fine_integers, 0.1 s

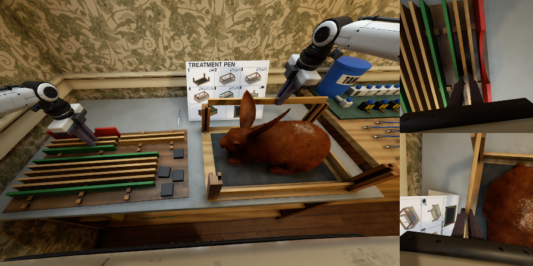R 606 -370 988, 19 1 -98, -98 1 -19, 9. L 535 465 850, 1 0 -100, 100 3 1, 15. Base. Head -3 50. Camera 147 -4 1340, 64 -3 -77, -5 -100 0
60646,-37035,98849,-21055,21289,-1915,929,53468,46476,84981,21862,22482,87,1529,0,0,0,-532,8710

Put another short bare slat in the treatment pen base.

60563,-37365,98646,-21059,21284,-1892,8,53479,46473,84068,21864,22473,97,1529,-23,-2,1,-515,8690
